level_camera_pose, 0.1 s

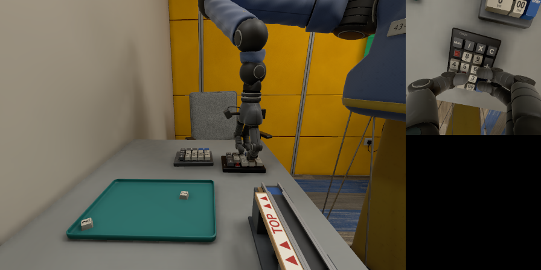R 147 248 593, 0 100 0, -14 0 99, 16, tips 0 -22 159, 15 14 158, -15 19 160. Base. Camera 286, 0 29 96, 100 1 0
R537562398500600500486500599016t500500500i500500500m500500500 B500500500

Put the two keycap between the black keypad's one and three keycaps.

R537562398500600500486500599024t500497500i500508502m500504500
